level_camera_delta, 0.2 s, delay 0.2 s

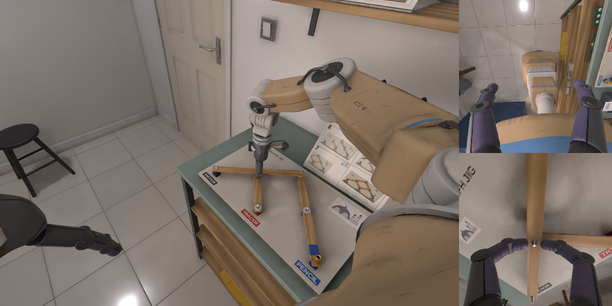R 102 595 553, 0 100 0, -8 0 -100, 18, tips 0 -19 130, 0 15 131. L -210 290 87, 0 100 -1, 76 0 65, 126, tips 0 75 146, 0 -74 147. Base. Head -40 42. Camera 641, 0 67 74, 100 0 0

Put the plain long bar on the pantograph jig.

R500500500500500500508t500495500i500505500 E500500
